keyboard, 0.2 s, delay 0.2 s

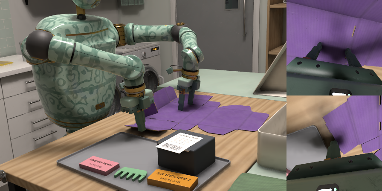R -32 428 1152, 9 99 6, 70 -10 71, 0. L 150 442 1430, -14 99 9, 55 0 84, 76. Base. Camera 459, -2 26 96, 100 6 0

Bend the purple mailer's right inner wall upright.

R> d5 r10 w10 i5 q1 l6 z5
